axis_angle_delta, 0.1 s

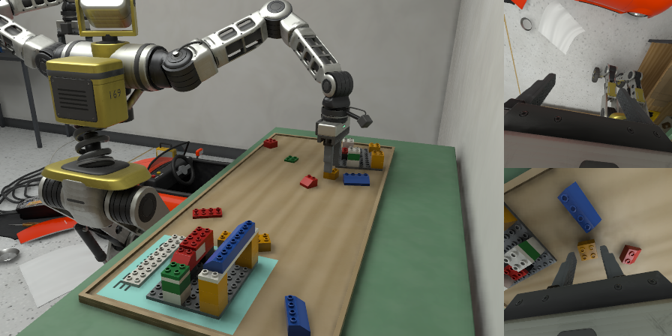R 97 -626 865, 0 0 -100, -99 13 0, 44. L 288 364 1073, 0 0 -100, 0 -100 0, 110. Base. Camera -951 -834 1272, 86 36 -37, 38 -92 0

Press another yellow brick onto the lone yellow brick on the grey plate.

right position: 0.0 -0.1 -1.3; rotation: 0.10 -0.05 -0.99 0.4
left position: 0.0 0.0 0.0
base: 0.0 0.0 0.0
